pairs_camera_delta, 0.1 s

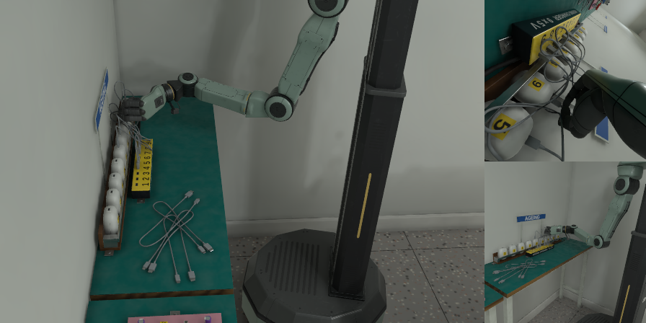R -421 -172 1967, -100 5 5, -1 57 -82, 0, tips 22 46 129, 25 63 131, 8 54 76, -13 51 68. Base. Camera 1114, 4 -83 -56

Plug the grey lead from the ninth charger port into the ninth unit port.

position x=+0 y=+4 z=+3 thumb thumb_x=+1 thumb_y=+4 thumb_z=-2 index index_x=+0 index_y=-4 index_z=-2 middle middle_x=+0 middle_y=-1 middle_z=+0 ring ring_x=+0 ring_y=+1 ring_z=+0 | base forward=+0 left=+0 turn_left=+0.0
